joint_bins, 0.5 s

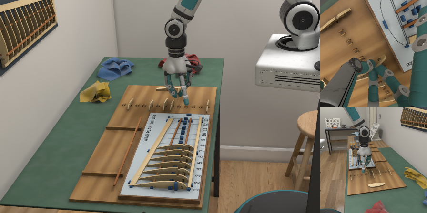R joints -17 26 124 8 30 -7, 461 144 83, -2 7 -100, 95 31 0, 2, tips 0 -7 146, 104 -34 137, 6 8 147, -6 7 147, -106 -34 135. Torso joints 717. Base. Camera -86 1622 840, 34 -82 -46, -93 -36 -5

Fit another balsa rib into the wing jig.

99 127 125 128 136 89 0 128 128 128 126 129 128 128 128 128 128 128 128 136 130 132 128 128 128 128
